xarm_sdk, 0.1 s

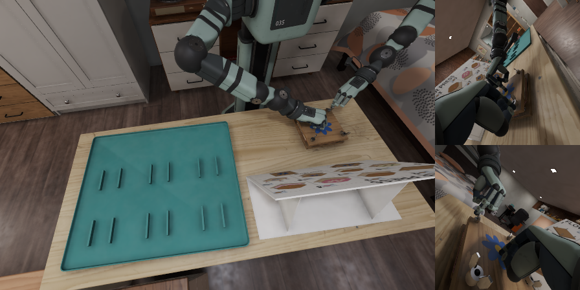R 471 3 42, 13 45 -88, 54 72 44, 0, tips 17 37 67, 14 41 105, 5 36 62, -8 34 55. L 413 96 54, 12 -26 -96, -41 86 -29, 0, tips 18 -37 68, 14 -41 105, 5 -36 63, -9 -34 56. Base. Camera 797 -430 619, -51 10 -85, 25 97 -4
right.set_servo_cartesian([471.2, 2.8, 42.3, 153.3, -8.5, 147.4])
right.set_gripper_position(0)
right.move_thumb(17.5, 36.9, 67.5)
right.move_index(14.3, 40.6, 104.7)
right.move_middle(4.9, 36.4, 62.2)
right.move_ring(-8.4, 33.7, 55.4)
left.set_servo_cartesian([412.7, 96.4, 53.8, -163.0, -0.1, -154.6])
left.set_gripper_position(0)
left.move_thumb(18.2, -37.0, 67.7)
left.move_index(14.4, -41.0, 104.6)
left.move_middle(4.8, -36.4, 62.7)
left.move_ring(-8.5, -33.6, 55.6)
base.move(0.0, 0.0, 0.0)

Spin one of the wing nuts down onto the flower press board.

right.set_servo_cartesian([470.2, 2.2, 24.8, 155.2, -8.9, 147.1])
right.move_thumb(17.7, 37.0, 67.7)
right.move_index(14.5, 41.2, 104.4)
right.move_middle(4.9, 36.4, 62.1)
right.move_ring(-8.5, 33.7, 55.3)
left.set_servo_cartesian([429.7, 93.3, 53.5, -163.0, 0.0, -154.4])
left.move_thumb(18.1, -37.8, 67.9)
left.move_index(14.6, -39.9, 104.4)
left.move_middle(4.8, -36.4, 62.6)
left.move_ring(-8.5, -33.6, 55.5)
base.move(0.0, 0.1, 0.0)
